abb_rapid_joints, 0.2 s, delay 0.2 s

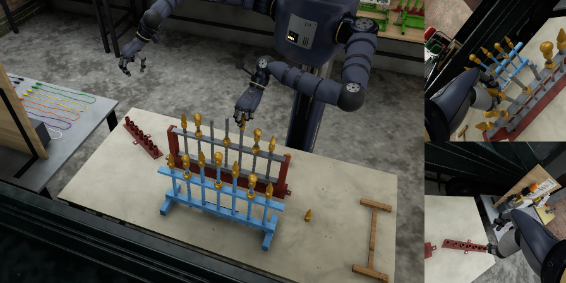R joints 110 55 -113 79 -107 62 -125, 661 -422 423, 0 0 -100, 90 -43 0, 40, tips 15 19 124, 24 74 125, 6 74 125, -10 41 66, -22 40 59. L joints 80 26 -87 112 40 -93 88, 534 42 342, 8 4 -100, -99 -7 -8, 9, tips 15 -36 124, 24 -57 125, 6 -62 126, -10 -43 56, -22 -42 51. Torso joints 852. Base. Camera 1344 648 1252, -51 -48 -71, -68 74 -1
T_ROB_R: MoveAbsJ [110.1,55.0,-112.9,79.2,-107.4,62.3,-124.9], vmax, fine, tool0;
T_ROB_R: g_MoveTo 40.2;
T_ROB_R: Set_thumb [14.9,19.2,124.2];
T_ROB_R: Set_index [23.9,74.4,125.0];
T_ROB_R: Set_middle [6.1,74.4,125.4];
T_ROB_R: Set_ring [-9.6,40.6,66.1];
T_ROB_R: Set_little [-21.7,39.6,59.2];
T_ROB_L: MoveAbsJ [80.3,25.7,-87.4,111.9,39.5,-92.9,87.6], vmax, fine, tool0;
T_ROB_L: g_MoveTo 8.6;
T_ROB_L: Set_thumb [14.9,-36.0,123.7];
T_ROB_L: Set_index [23.9,-57.0,124.6];
T_ROB_L: Set_middle [6.0,-62.2,125.5];
T_ROB_L: Set_ring [-10.3,-42.8,55.7];
T_ROB_L: Set_little [-21.7,-42.1,50.7];
Set_torso [852.3];
Set_base [0.0,0.0,0.0];

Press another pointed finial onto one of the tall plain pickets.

T_ROB_R: MoveAbsJ [110.0,55.0,-112.9,79.1,-107.4,62.2,-124.9], vmax, fine, tool0;
T_ROB_R: g_MoveTo 40.1;
T_ROB_R: Set_thumb [15.0,19.1,124.2];
T_ROB_R: Set_index [23.9,74.5,124.9];
T_ROB_R: Set_middle [6.1,74.8,125.4];
T_ROB_R: Set_ring [-9.6,40.6,66.2];
T_ROB_R: Set_little [-21.6,39.5,59.3];
T_ROB_L: MoveAbsJ [79.1,25.8,-88.1,111.6,38.2,-92.1,88.0], vmax, fine, tool0;
T_ROB_L: g_MoveTo 0.0;
T_ROB_L: Set_thumb [15.4,-47.3,119.9];
T_ROB_L: Set_index [22.8,-52.7,123.8];
T_ROB_L: Set_middle [5.8,-52.3,120.7];
T_ROB_L: Set_ring [-10.5,-43.1,55.6];
T_ROB_L: Set_little [-21.3,-42.1,50.6];
